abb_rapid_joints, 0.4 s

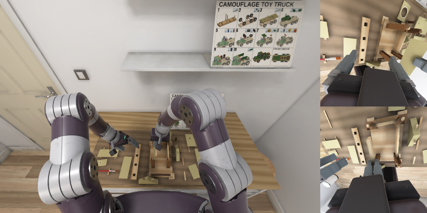R joints -27 33 2 115 27 25 0, 395 32 216, 2 23 -97, 5 -97 -23, 7. L joints 17 24 29 108 51 35 -63, 396 191 177, 7 -44 -89, 1 -90 44, 94. Torso joints 784. Base. Camera 25 2 865, 73 1 -69, 2 -100 0
T_ROB_R: MoveAbsJ [-27.2,33.0,1.7,115.4,27.1,25.4,0.4], vmax, fine, tool0;
T_ROB_R: g_MoveTo 7.0;
T_ROB_L: MoveAbsJ [17.5,23.6,29.1,108.0,51.4,34.5,-63.0], vmax, fine, tool0;
T_ROB_L: g_MoveTo 93.9;
Set_torso [784.3];
Set_base [0.0,0.0,0.0];

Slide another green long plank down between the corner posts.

T_ROB_R: MoveAbsJ [-34.6,40.4,0.2,102.4,0.5,36.8,33.2], vmax, fine, tool0;
T_ROB_R: g_MoveTo 0.0;
T_ROB_L: MoveAbsJ [26.7,34.8,21.2,108.7,34.8,23.1,-55.6], vmax, fine, tool0;
Set_torso [782.4];
Set_base [-0.1,0.0,0.0];
